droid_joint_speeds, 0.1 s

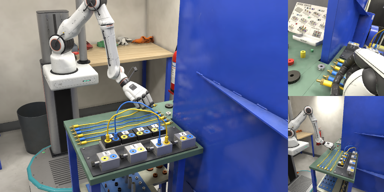R joints -44 37 133 30 -53 42, 482 397 28, 16 45 -88, 97 9 22, 0, tips 25 55 154, 27 74 157, 9 62 100, -14 57 89, -30 56 80. Torso joints 589. Base. Camera 1834 -302 787, -82 40 -41, 43 90 2

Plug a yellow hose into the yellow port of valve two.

[0.28, -0.49, 0.25, -0.81, -0.07, -0.09, 1.00, 0.000, 0.000, 0.000, 0.000, 0.000, 0.000, 0.000, 0.001, -0.010, 0.000, 0.001, -0.010, 0.000, 0.000, 0.000, 0.000, 0.000, 0.000, 0.00]
